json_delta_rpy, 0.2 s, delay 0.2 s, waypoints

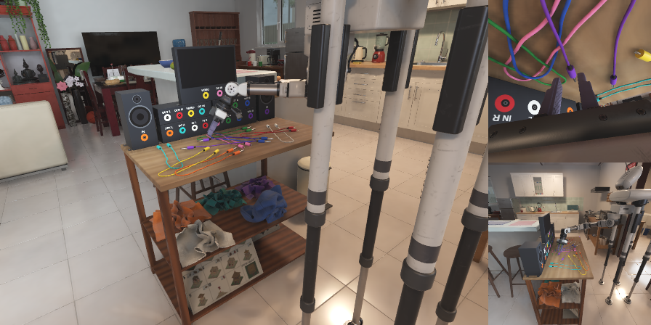R 813 105 846, 25 46 -85, -89 46 -1, 26. Base. Camera -313 671 1209, 77 -51 -39, -57 -82 -5

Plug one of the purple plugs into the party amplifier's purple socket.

{"arm": {"position": {"x": 0.6, "y": 4.4, "z": -6.0}, "rotation": {"roll": -0.2, "pitch": 0.1, "yaw": -0.8}}, "base": {"forward": -0.3, "left": -0.3, "turn_left": 0.0}}
